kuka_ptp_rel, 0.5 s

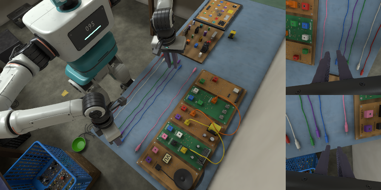R joints 115 52 -115 109 -89 83 -17, 473 -290 105, 14 -14 -98, 93 -31 18, 18. L joints 123 25 -117 99 -73 79 -7, 482 135 153, 15 13 -98, -94 -27 -18, 18. Torso joints 296. Base. Camera 681 -287 745, -34 32 -89, 81 58 -10

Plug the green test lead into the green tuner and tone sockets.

R: PTP_REL {A1 -2.49, A2 -11.44, A3 -4.47, A4 3.25, A5 -1.79, A6 8.74, A7 2.80}
L: PTP_REL {A1 -2.49, A2 -0.36, A3 -7.05, A4 6.84, A5 -5.24, A6 6.61, A7 -5.35}
SET_torso({t1 0.8})
